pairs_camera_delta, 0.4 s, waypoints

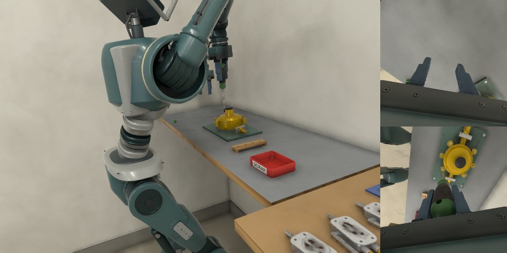R 132 -204 1063, 12 95 29, 63 -30 72, 33. L 84 -192 1462, 12 95 29, 84 6 -55, 50. Base. Camera 380, -11 -95 -29

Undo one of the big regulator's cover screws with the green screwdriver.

R: position x=+1 y=+12 z=+4 rotation rx=-0.3 ry=+0.2 rz=-0.3 grip=-33 | L: position x=+0 y=+0 z=+0
